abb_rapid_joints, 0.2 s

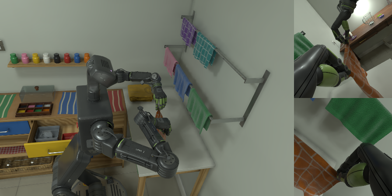R joints 91 42 -86 144 37 -99 93, 426 -99 465, 34 1 -94, 94 5 34, 0, tips 13 38 125, 18 46 124, 4 47 125, -13 47 122, -28 49 109. L joints 65 51 -56 98 129 -66 -58, 449 110 461, -4 -48 -88, 5 88 -48, 0, tips 14 -44 124, 23 -47 125, 4 -51 127, -13 -47 122, -27 -49 109. Torso joints 471. Base. Camera -11 -910 1383, 28 75 -60, 96 -27 10
T_ROB_R: MoveAbsJ [90.6,42.1,-85.5,143.7,36.5,-98.9,92.6], vmax, fine, tool0;
T_ROB_R: g_MoveTo 0.0;
T_ROB_R: Set_thumb [13.2,37.5,125.0];
T_ROB_R: Set_index [17.9,46.5,124.1];
T_ROB_R: Set_middle [4.3,47.2,125.4];
T_ROB_R: Set_ring [-12.8,46.6,121.6];
T_ROB_R: Set_little [-27.7,48.9,109.3];
T_ROB_L: MoveAbsJ [64.5,51.2,-55.9,97.9,129.4,-66.1,-58.5], vmax, fine, tool0;
T_ROB_L: g_MoveTo 0.0;
T_ROB_L: Set_thumb [14.2,-44.0,124.0];
T_ROB_L: Set_index [23.3,-46.9,124.6];
T_ROB_L: Set_middle [3.9,-50.7,127.1];
T_ROB_L: Set_ring [-12.6,-47.1,121.8];
T_ROB_L: Set_little [-27.3,-48.7,109.4];
Set_torso [471.2];
Set_base [0.0,0.0,0.0];

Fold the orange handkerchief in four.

T_ROB_R: MoveAbsJ [90.6,42.2,-85.5,144.0,36.5,-99.0,92.6], vmax, fine, tool0;
T_ROB_R: Set_thumb [17.9,62.2,115.3];
T_ROB_R: Set_index [19.4,35.6,119.7];
T_ROB_R: Set_middle [4.8,41.4,122.5];
T_ROB_R: Set_ring [-12.8,47.3,121.6];
T_ROB_R: Set_little [-27.6,49.2,109.3];
T_ROB_L: MoveAbsJ [64.6,51.4,-55.9,98.3,129.3,-65.9,-58.3], vmax, fine, tool0;
T_ROB_L: Set_thumb [17.7,-64.7,114.6];
T_ROB_L: Set_index [20.0,-36.6,120.1];
T_ROB_L: Set_middle [4.8,-41.2,122.3];
T_ROB_L: Set_ring [-12.6,-47.6,121.8];
T_ROB_L: Set_little [-27.4,-48.7,109.4];
Set_base [-43.7,-19.2,-0.6];
